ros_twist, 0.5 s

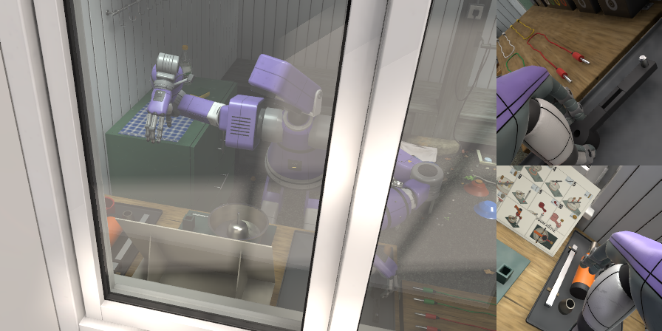R 285 -424 303, 0 0 -100, 100 0 0, 96, tips 15 -12 123, 21 106 124, 4 106 125, -13 107 122. L 547 323 30, 1 0 -100, -29 -96 0, 25, tips 15 -26 124, 21 -66 125, 4 -66 125, -12 -60 122. Base. Camera 1697 146 1087, -84 -16 -51, -22 97 5

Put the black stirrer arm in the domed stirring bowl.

right_twist: {linear: {x: 0.000, y: 0.000, z: 0.000}, angular: {x: 0.00, y: 0.00, z: 0.00}}
right_gripper: {position: 0.096}
right_thumb: {thumb_x: 0.000, thumb_y: 0.000, thumb_z: 0.000}
right_index: {index_x: 0.000, index_y: 0.000, index_z: 0.000}
right_middle: {middle_x: 0.000, middle_y: 0.000, middle_z: 0.000}
right_ring: {ring_x: 0.000, ring_y: 0.000, ring_z: 0.000}
left_twist: {linear: {x: -0.001, y: 0.001, z: 0.073}, angular: {x: 0.00, y: 0.00, z: 0.00}}
left_gripper: {position: 0.010}
left_thumb: {thumb_x: 0.000, thumb_y: 0.000, thumb_z: 0.000}
left_index: {index_x: 0.000, index_y: 0.000, index_z: 0.000}
left_middle: {middle_x: 0.000, middle_y: 0.000, middle_z: 0.000}
left_ring: {ring_x: 0.000, ring_y: 0.000, ring_z: 0.000}
cmd_vel: {linear: {x: 0.000, y: 0.000}, angular: {z: 0.000}}
